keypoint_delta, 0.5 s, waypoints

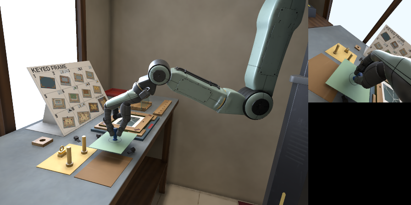R -115 309 669, -6 100 -1, -96 -6 27, 2, tips 20 44 149, 31 65 150, 8 67 150, -14 52 68. Base. Camera 374, 2 28 96, 100 -7 0

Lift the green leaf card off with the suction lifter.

R490518396499499503507500500t501512496i498492497m500497499r500500500 B500500500
